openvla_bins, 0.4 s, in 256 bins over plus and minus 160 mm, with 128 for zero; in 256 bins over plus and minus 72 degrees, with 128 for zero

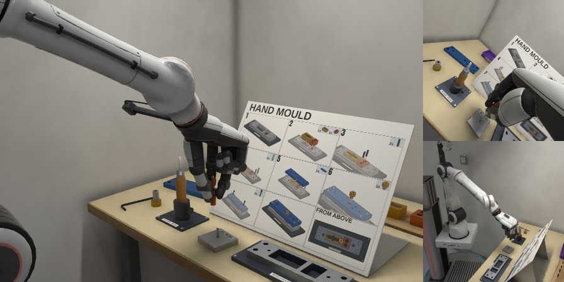R 0 106 933, 6 95 32, 55 -30 78, 0, tips 22 55 176, 34 73 178, 9 77 177, -14 58 84, -30 58 76. Base. Camera 466, -2 -96 -26

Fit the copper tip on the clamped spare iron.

100 70 150 128 141 132 0 128 129 127 128 128 128 128 128 128 128 130 126 127 129 126 128 128 128
